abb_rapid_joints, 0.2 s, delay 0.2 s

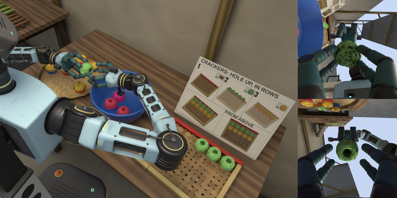R joints 47 83 -56 131 -21 40 6, 366 -90 234, 6 98 -18, -100 6 0, 55, tips 18 -36 131, 19 35 131, -19 35 131, -19 -35 131. L joints 52 55 -69 121 -16 32 -96, 370 -31 231, -6 -99 8, 1 8 100, 38, tips 18 27 131, 19 -28 131, -19 -27 131, -19 27 131. Torso joints 597. Base. Camera -223 -549 908, 62 22 -75, 40 -91 6
T_ROB_R: MoveAbsJ [46.6,83.4,-55.7,130.8,-20.8,40.3,6.2], vmax, fine, tool0;
T_ROB_R: g_MoveTo 54.9;
T_ROB_R: Set_thumb [18.2,-35.8,130.7];
T_ROB_R: Set_index [18.6,35.3,131.1];
T_ROB_R: Set_middle [-18.6,34.8,130.8];
T_ROB_R: Set_ring [-18.6,-35.4,131.3];
T_ROB_L: MoveAbsJ [51.5,54.9,-69.4,121.0,-16.1,31.8,-96.5], vmax, fine, tool0;
T_ROB_L: g_MoveTo 38.4;
T_ROB_L: Set_thumb [18.4,26.8,130.7];
T_ROB_L: Set_index [18.6,-27.8,130.6];
T_ROB_L: Set_middle [-18.6,-27.4,130.9];
T_ROB_L: Set_ring [-18.6,27.2,130.7];
Set_torso [596.6];
Set_base [0.0,0.0,0.0];

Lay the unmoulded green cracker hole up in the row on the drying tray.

T_ROB_R: MoveAbsJ [43.3,81.7,-55.7,130.4,-14.2,38.8,-2.1], vmax, fine, tool0;
T_ROB_R: Set_thumb [18.2,-36.0,130.7];
T_ROB_R: Set_index [18.6,35.4,131.1];
T_ROB_L: MoveAbsJ [51.5,54.9,-69.4,121.1,-16.1,31.8,-96.5], vmax, fine, tool0;
T_ROB_L: g_MoveTo 23.4;
T_ROB_L: Set_thumb [18.6,21.6,129.7];
T_ROB_L: Set_index [19.6,-19.9,128.7];
T_ROB_L: Set_middle [-17.6,-19.1,129.7];
T_ROB_L: Set_ring [-17.6,20.2,129.9];
Set_base [-0.2,0.1,0.0];
